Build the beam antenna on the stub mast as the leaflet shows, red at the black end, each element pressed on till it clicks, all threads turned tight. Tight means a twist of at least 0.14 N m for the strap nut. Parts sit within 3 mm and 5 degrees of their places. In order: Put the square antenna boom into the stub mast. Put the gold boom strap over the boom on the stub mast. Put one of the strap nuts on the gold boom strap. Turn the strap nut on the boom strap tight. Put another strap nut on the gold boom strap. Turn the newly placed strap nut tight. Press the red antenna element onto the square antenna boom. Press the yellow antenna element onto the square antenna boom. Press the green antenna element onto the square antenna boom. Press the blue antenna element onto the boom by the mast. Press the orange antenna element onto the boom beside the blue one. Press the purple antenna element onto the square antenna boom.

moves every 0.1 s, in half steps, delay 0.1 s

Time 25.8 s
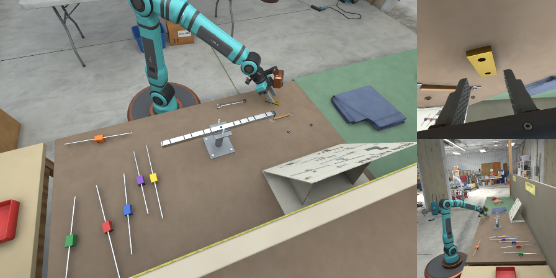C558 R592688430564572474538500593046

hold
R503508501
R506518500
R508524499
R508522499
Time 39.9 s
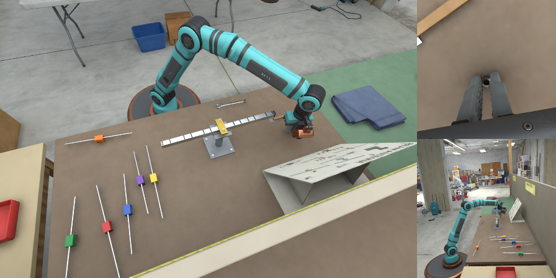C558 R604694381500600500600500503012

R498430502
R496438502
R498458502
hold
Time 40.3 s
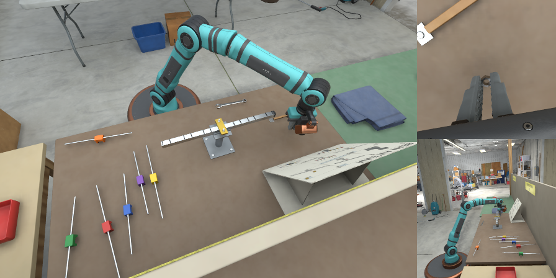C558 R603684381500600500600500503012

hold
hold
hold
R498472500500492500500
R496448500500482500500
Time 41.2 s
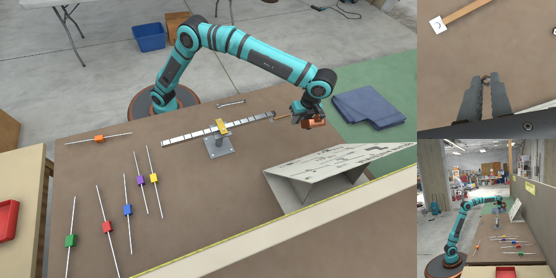C558 R603672381500600500598500520012

R462410495500448500500
R449416495500448500500
R438424493500448500500
R429434491500446500500
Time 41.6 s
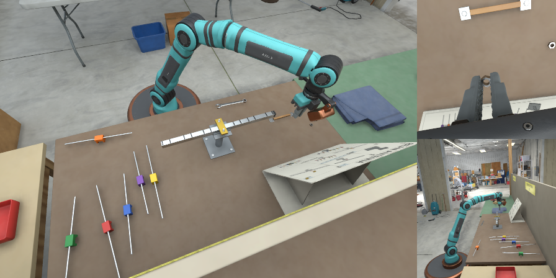C558 R597659380500600500589500546012

R421446490500446500500
R414454488500448500500
R409464487500448500500
R406470488500448500500
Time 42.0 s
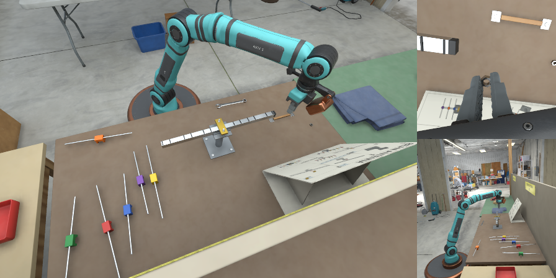C558 R585651378500600500572500570012

R405478488500448500500
R405484488500448500500
R403488488500446500500
R403488487500446500500
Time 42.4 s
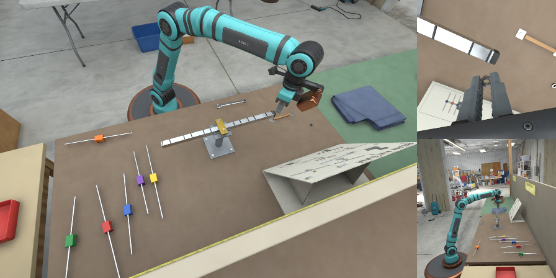C558 R571648376500600500549500587012

R403490487500446500500
R403490486498448501500
R403490488498448501500
R402490488500448500500
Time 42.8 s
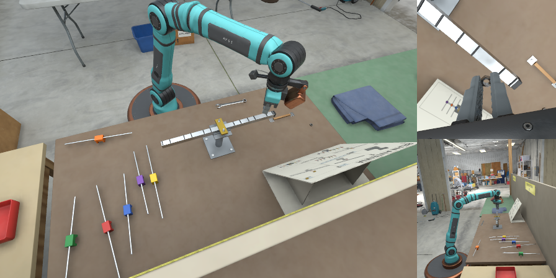C558 R556647374500600500521500598012

R402490487500448500500
R404492486500448500500
R403492488500446500500
R404494487500446502500
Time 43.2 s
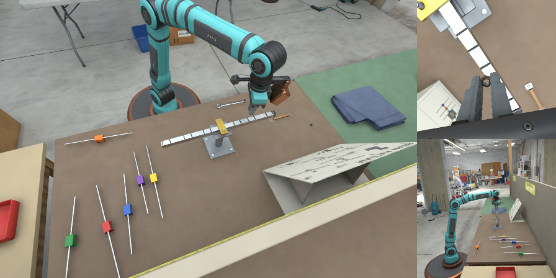C558 R541646372501600500493500600012

R403496488500446502500
R403500486500450502500
R402506487500460500500
R407512488500470500500
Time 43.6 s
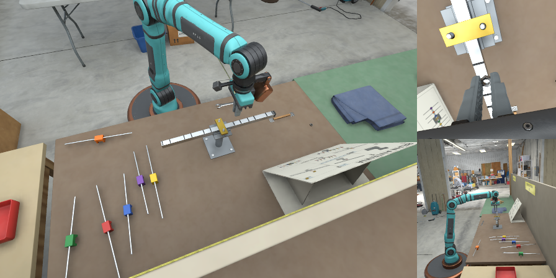C558 R526645369500600500465500594012

R424524491
R446530493
R470526497
hold
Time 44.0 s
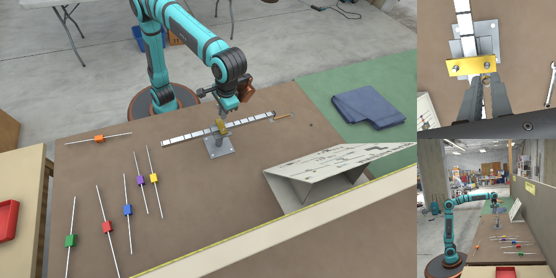C558 R515649368500600501456500590012

R495504502
hold
hold
hold
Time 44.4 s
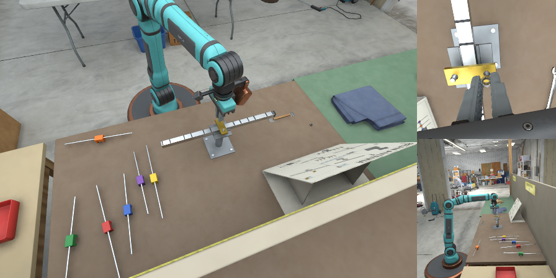C558 R514651367500600500456500590012

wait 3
R499498502
hold
hold
R499500502
R499504502
R499508502
R499510502
R498512504
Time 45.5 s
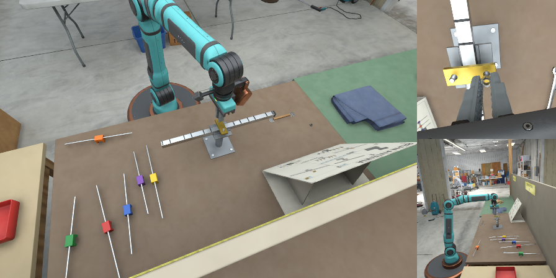C558 R514652368500600500456500590012

R498514504
R497514501
R499514502
R499510502
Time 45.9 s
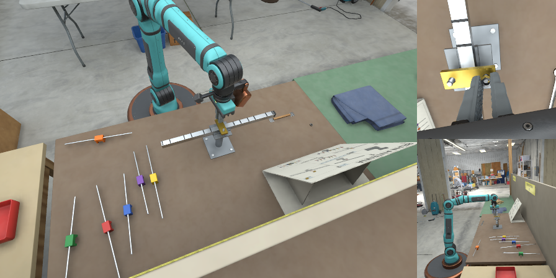C558 R514654368500600501456499590012

R499498502
hold
hold
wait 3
R499498502498542499500
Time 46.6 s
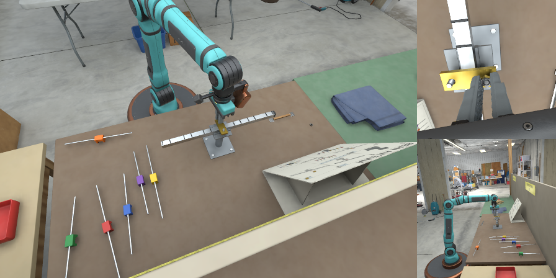C558 R514655368500600500456500590012

R499498502500586500500
R499498502500622500500
R499498502500638500500
R498498502500642500500
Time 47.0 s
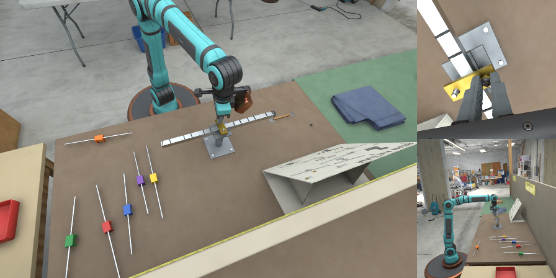C558 R514655368500600500508500600012

R498498502500644500500
R499498502500644500500
R499498503500646500500
R500498503500646500500
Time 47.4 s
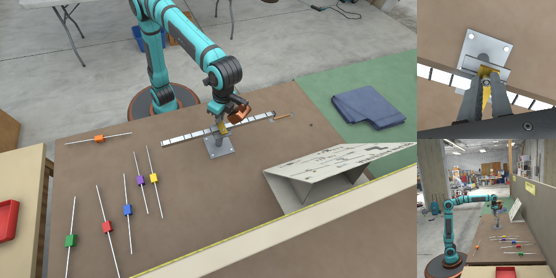C558 R514655367500600500576500565012

R499498504500646500500
R498498503500644500500
R499498504500644500500
R500498504500644500500
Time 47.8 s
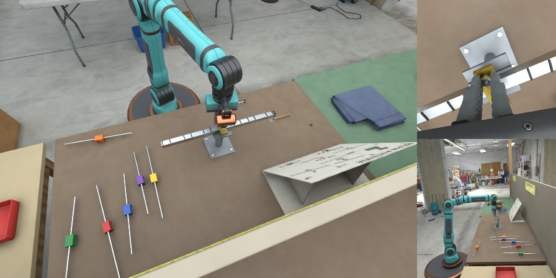C558 R514655367500600500600500492012

R498498504500646500500
R499498502502646499500
R499498503502646499500
R500498503502644499500
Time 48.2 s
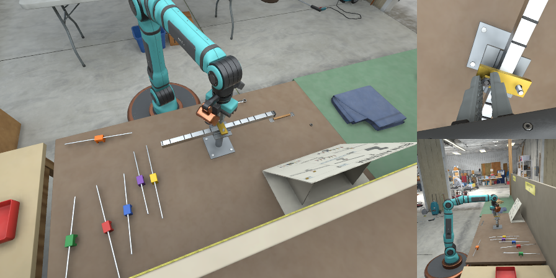C558 R514655367500600500564500423012

R500498503501644498500
R501498503501644498500
R499498502501646498500
R500498502502646500500
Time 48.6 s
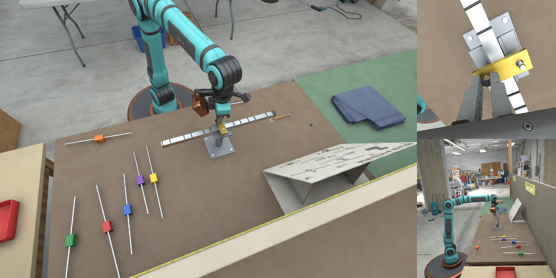C558 R514655368500600500491500400012

R500498502502638500500
R501498502502602499500
hold
hold
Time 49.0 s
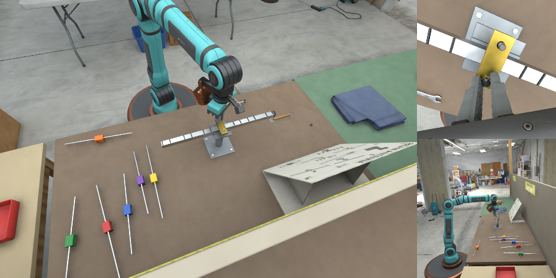C558 R514655368500600500436500423012

R500498503
hold
hold
R500498503500456500510
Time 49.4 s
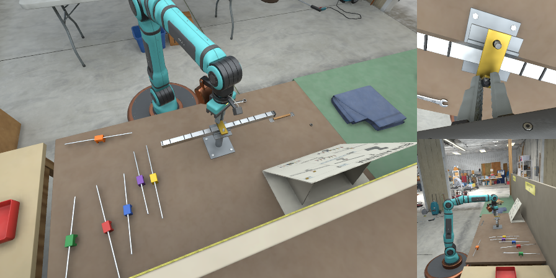C558 R514655368500600500433500426012

R500498503500410500509
R500498503500372500500
R498498501500358500500
R498498501499354498500
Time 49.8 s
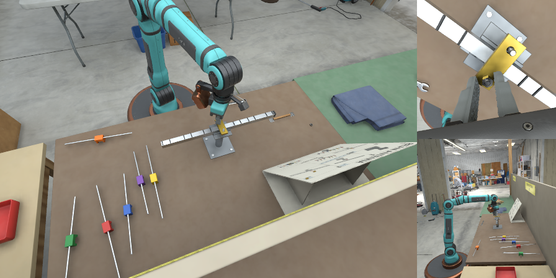C558 R514655368500600500482500402021

R498496500498354498500
R498496502498352500500
R498496502498352500500
R499498502500352500500
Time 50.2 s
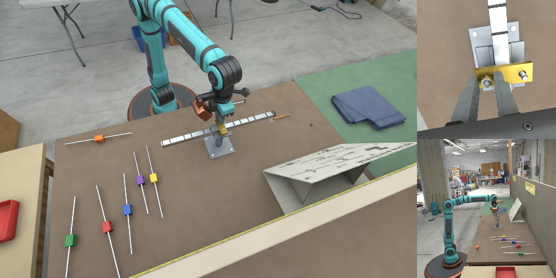C558 R514655368500600500558500419021

R499498502500352500500
R499498501500352500500
R498498501497352499500
R498498501497352499500
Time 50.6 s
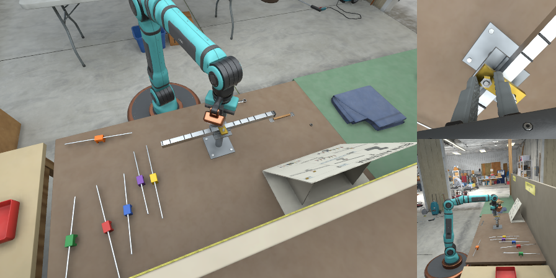C558 R514655368500600501597500476021

R498498502498352500500
R498498502500352500500
R499498502500352500500
R499498502500352500500
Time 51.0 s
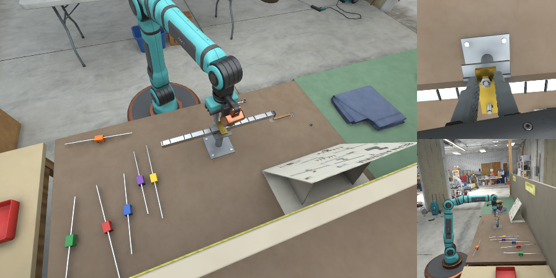C558 R514655368500600500579500561021

R499496502500352500500
R498496501500352500500
R498498501500352500500
R498498501500352500500
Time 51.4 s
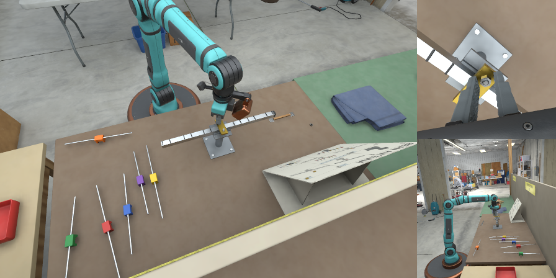C558 R514655368500600500520500598021

R498498502500352500500
R498498502500352500500
R498498501500352500500
R497498501500352500500
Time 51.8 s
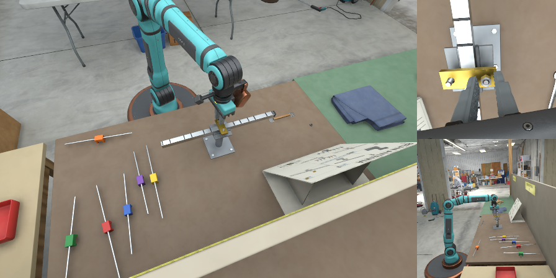C558 R514655368500600500436500576021

R499498502500358500500
R498498501500396500500
R499498503500440500500
hold
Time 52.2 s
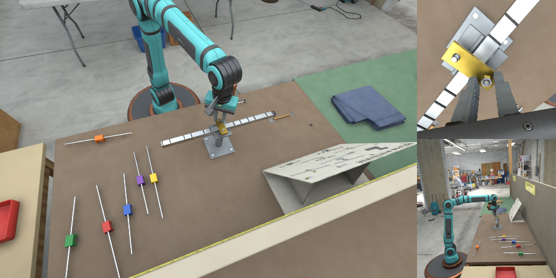C558 R514655368500600500403500524021

hold
hold
R498496500500500500479
hold
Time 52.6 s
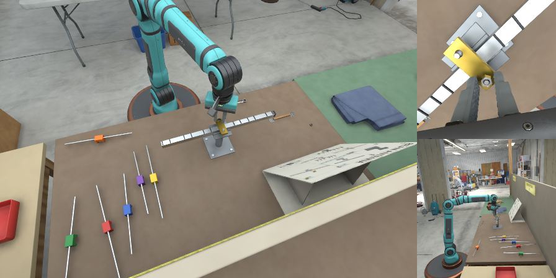C558 R514655368500600500402500521013

hold
hold
R498496500500508500500
R498498500500544500500
R498498500500588500500
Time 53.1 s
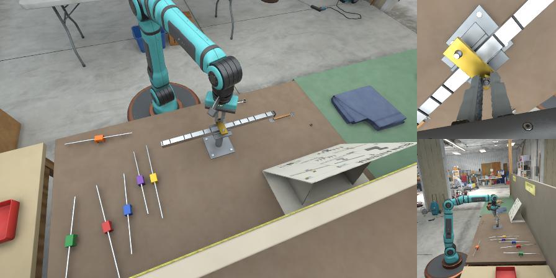C558 R514655368500600500403500523012

R498498501500622500500
R498498501500638500500
R498498501500644500500
R499498501500648500500
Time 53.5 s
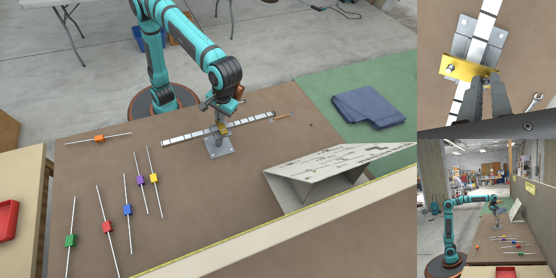C558 R514655368500600500435500576012

R499498502500648500500
R497498501500648500500
R498498502500648500500
R498498502500648500500
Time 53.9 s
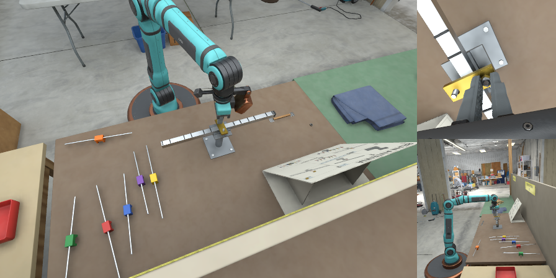C558 R514655367500600500509500600012

R496498503500648500500
R497498503500648500500
R498498504500648500500
R499498504500648500500
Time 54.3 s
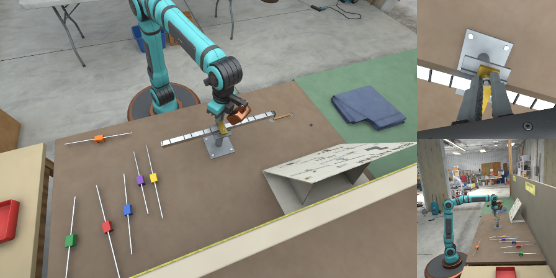C558 R514655367500600500578500562012

R498498503500648500500
R499498504501648498500
R499498504502648498500
R498498504502648500500
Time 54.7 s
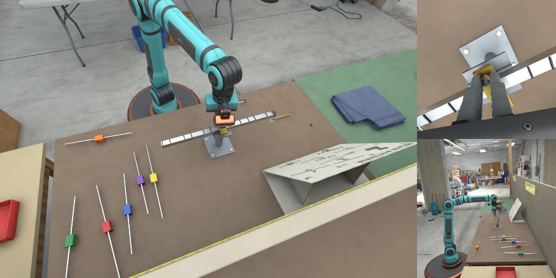C558 R514655367500600499599500487012

R499498504502648500500
R500498504502648499500
R501498504502648499500
R502498504501648499500
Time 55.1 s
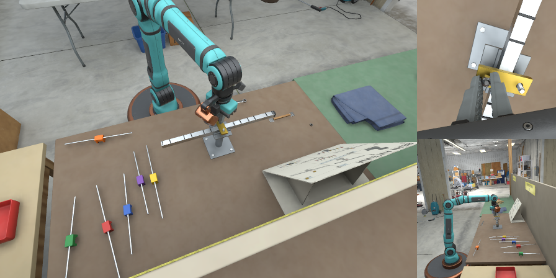C558 R514655367500600500559500419012

R501498503501648498500
R501498503501648498500
R502498502502650498500
R500498502502642500500
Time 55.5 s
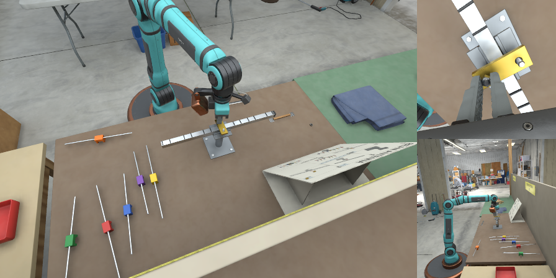C558 R514655368500600500493500400012

R501498502502604499500
R501498502500560500500
hold
hold
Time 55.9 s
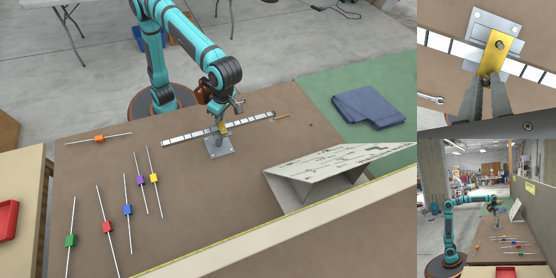C558 R514655368500600500436500423012

hold
hold
R499498501500500500500
hold
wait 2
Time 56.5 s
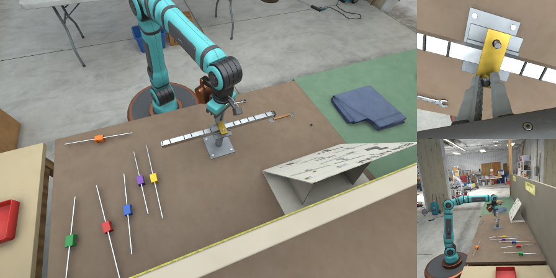C558 R514655368500600500432500426012

R501498501499456499510
R501498501499414499509
R501498502500376500500
R498496501500362500500
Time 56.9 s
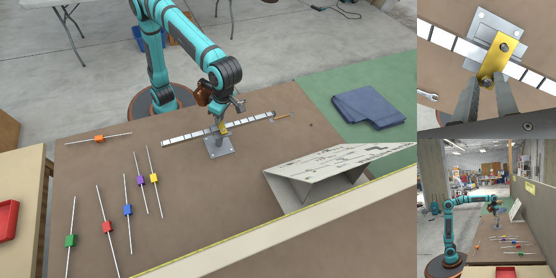C558 R514655368500600500462500408021

R498496501500356500500
R498498502500354500500
R498498502500352500500
R500498502498352500500
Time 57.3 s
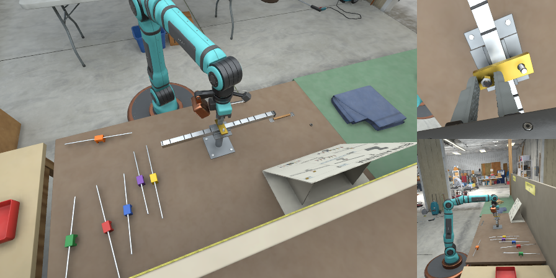C558 R514655368500600500538500408021

R499498502498352499500
R499498502498352499500
R497498503500352500500
R497498502500352500500
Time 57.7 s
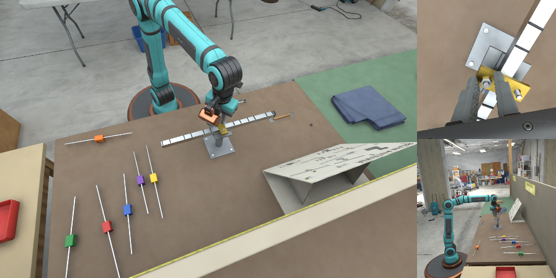C558 R514655368500600500593500464021

R498496501500352500500
R498496500498352500500
R498496502498352500500
R500498502498352500500
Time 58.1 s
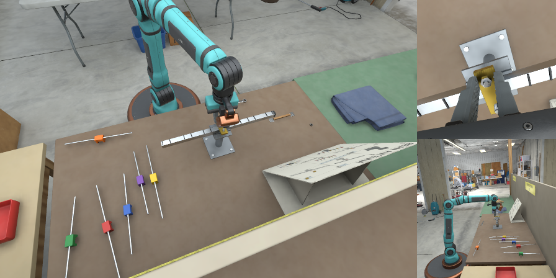C558 R514655368500600500594500533021

R499498502500352500500
R499498502500352500500
R499498501500352500500
R498498501500352500500
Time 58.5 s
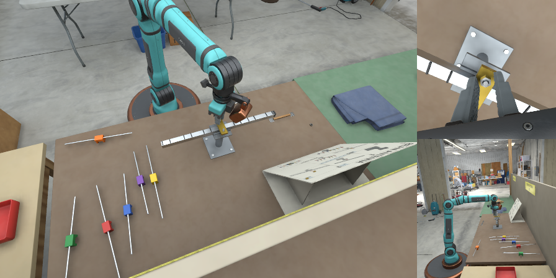C558 R514655368500600500532500595021

R498498501500352500500
R498498500500352500500
R498498502500352500500
R498498501500352500500
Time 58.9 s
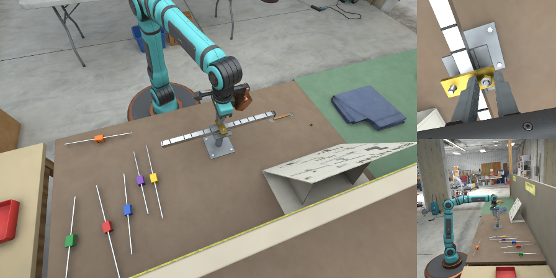C558 R514655368500600500454500589021

R499498502500352500500
R499498502500356500500
R498498501500392500500
R498496501500436500500
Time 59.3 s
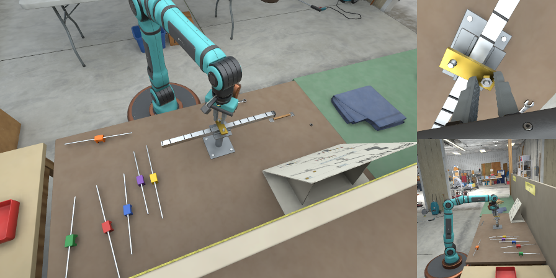C558 R514655368501600500406501533021

hold
hold
R499498502
R498498502500498500479
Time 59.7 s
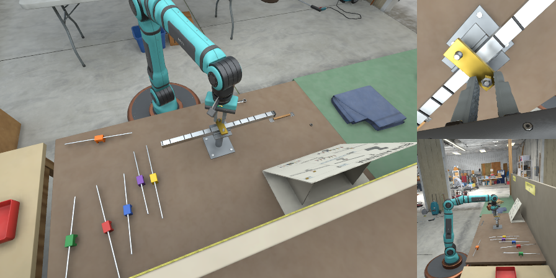C558 R514655367500600500402500521021

hold
hold
hold
R498498502500506500500
R498498502500542500500
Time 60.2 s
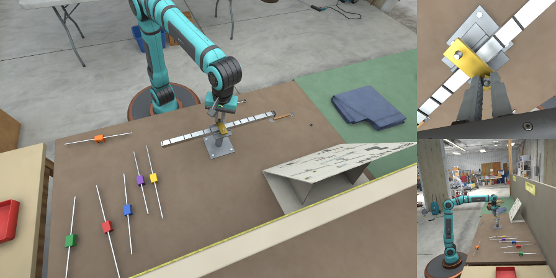C558 R514655368500600500402500521012

R498498502500584500500
R499498502500620500500
R499498503500638500500
R498498501500644500500
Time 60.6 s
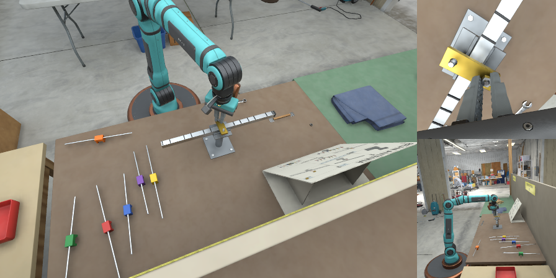C558 R514655368500600500420500560012

R499498501500646500500
R499498502500648500500
R499498502500648500500
R500498502500648498500
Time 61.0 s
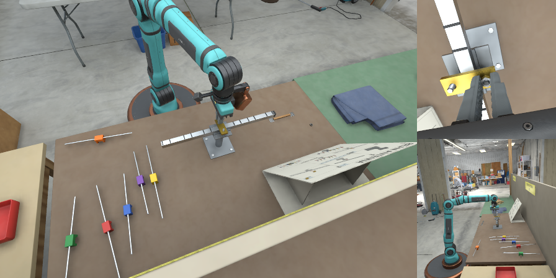C558 R514655368500600500477500597012

R498498502500648498500
R498498502500648498500
R499498503500648500500
R499498503500648500500
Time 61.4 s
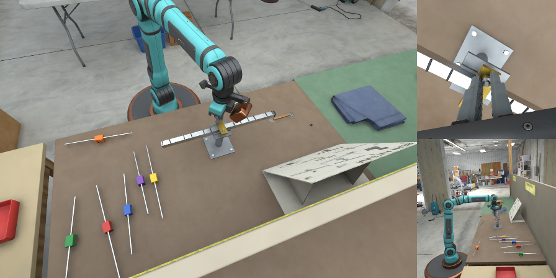C558 R514655367500600500563500578012

R499498504500648500500
R498498503500648500500
R498498504500648500500
R499498504502648500500
